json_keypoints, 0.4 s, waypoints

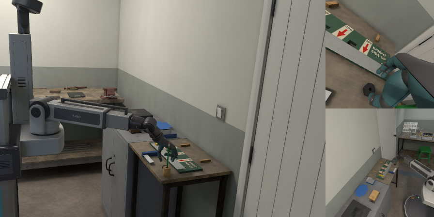R 654 -314 63, 0 0 -100, 99 -16 0, 48, tips 15 16 122, 24 79 123, 6 79 123, -9 31 78, -18 32 70. Base. Camera -11 -1730 739, 39 89 -24, 92 -38 7
{"arm": {"points": [654.2, -314.5, 183.0, 620.9, -309.1, 63.0, 687.8, -319.7, 63.1], "thumb": [15.0, 16.3, 122.1], "index": [23.7, 79.1, 122.9], "middle": [5.8, 78.9, 122.7], "ring": [-8.8, 31.2, 78.4], "little": [-18.1, 32.0, 70.3]}, "base": [0.0, 0.0, 0.000]}

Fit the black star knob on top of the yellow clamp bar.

{"arm": {"points": [648.2, -315.0, 142.3, 614.8, -309.6, 22.3, 681.9, -320.3, 22.4], "thumb": [14.9, 16.2, 122.1], "index": [23.7, 79.4, 122.9], "middle": [5.8, 79.1, 122.7], "ring": [-9.0, 30.6, 77.9], "little": [-17.5, 32.4, 70.9]}}
